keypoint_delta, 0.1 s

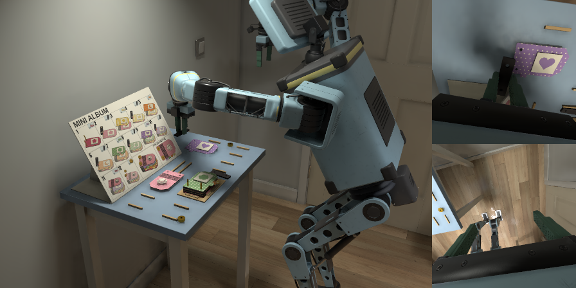R 222 527 1970, 0 100 0, 45 0 89, 110. L -143 739 1658, 0 100 -1, 82 0 -57, 21. Base. Camera 813, 0 44 90, 100 0 0

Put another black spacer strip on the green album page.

R500500499 L521490455487500500513500500 B500500500
